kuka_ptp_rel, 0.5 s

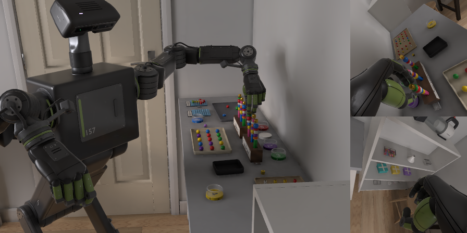R joints 80 80 -55 132 81 -82 43, 389 -284 239, 0 1 -100, 99 16 1, 13, tips 17 27 106, 18 67 107, 7 44 74, -10 40 66, -21 39 60. L joints 79 118 -81 82 131 -82 -79, 207 615 161, -1 0 -100, -75 66 1, 19, tips 15 -30 125, 24 -64 125, 6 -64 125, -10 -40 65, -22 -40 57. Torso joints 372. Base. Camera 1013 -620 660, -66 67 -34, 72 69 -4

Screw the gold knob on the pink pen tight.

R: PTP_REL {A1 -0.07, A2 -0.02, A3 -0.06, A4 0.03, A5 -0.11, A6 0.07, A7 0.04}
R: GRIP(13.1)
L: PTP_REL {A1 -16.50, A2 15.43, A3 1.64, A4 24.31, A5 -13.33, A6 40.32, A7 55.93}
L: GRIP(18.8)
L: SET_little({little_x -0.3, little_y 1.0, little_z 0.8})
